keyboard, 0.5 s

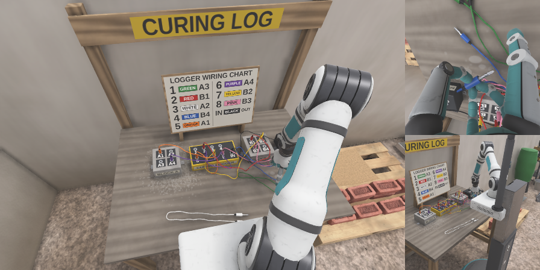R 409 852 507, 24 97 6, -68 12 72, 11, tips 0 -13 133, 95 -31 143, 8 11 133, -7 12 133, -90 -30 145. Base. Camera 976, 0 76 64, 100 0 0

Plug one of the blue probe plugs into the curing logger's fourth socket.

> d52 f2 w90 i12 e21 l11 x11 index -1 0 1
